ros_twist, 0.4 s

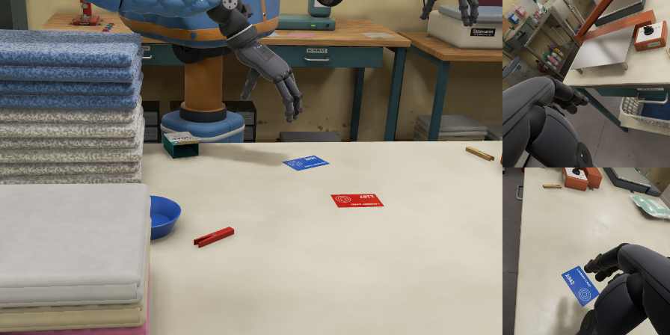R 352 -192 118, -15 20 -97, 98 18 -12, 96, tips 17 -13 122, 29 106 123, 6 107 125, -18 107 121. L 481 402 251, 0 0 -100, -100 0 0, 96, tips 17 13 122, 29 -106 124, 6 -107 125, -18 -107 121. Camera 1060 -1214 470, -55 75 -37, 80 60 4

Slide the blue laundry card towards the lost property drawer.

right_twist: {linear: {x: -0.002, y: 0.070, z: -0.068}, angular: {x: -0.08, y: 0.05, z: 0.28}}
right_gripper: {position: 0.096}
right_thumb: {thumb_x: 0.000, thumb_y: 0.000, thumb_z: 0.000}
right_index: {index_x: 0.000, index_y: 0.000, index_z: 0.000}
right_middle: {middle_x: 0.000, middle_y: 0.000, middle_z: 0.000}
right_ring: {ring_x: 0.000, ring_y: 0.000, ring_z: 0.000}
left_twist: {linear: {x: 0.000, y: 0.001, z: 0.000}, angular: {x: 0.00, y: 0.00, z: 0.00}}
left_gripper: {position: 0.096}
left_thumb: {thumb_x: 0.000, thumb_y: 0.000, thumb_z: 0.000}
left_index: {index_x: 0.000, index_y: 0.000, index_z: 0.000}
left_middle: {middle_x: 0.000, middle_y: 0.000, middle_z: 0.000}
left_ring: {ring_x: 0.000, ring_y: 0.000, ring_z: 0.000}
